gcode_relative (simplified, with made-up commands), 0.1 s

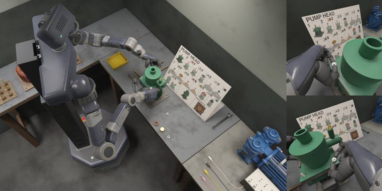R 455 -116 172, 28 69 -67, 92 -38 0, 10, tips 18 29 106, 18 65 108, 6 43 74, -10 40 66, -21 39 59. L 520 2 171, -1 -58 -82, -100 3 -1, 1, tips 18 -36 106, 18 -59 108, 6 -44 69, -10 -40 61, -21 -40 55. Base. Camera 186 -903 1466, 14 50 -86, 95 -31 -3

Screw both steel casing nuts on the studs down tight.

T1 G91 G1 X1.4 Y-0.2 Z-0.2 A0.0 B-0.3 C-3.6 S10.7
T2 G91 G1 X-0.5 Y0.4 Z-0.9 A0.1 B0.4 C-2.4 S0.0
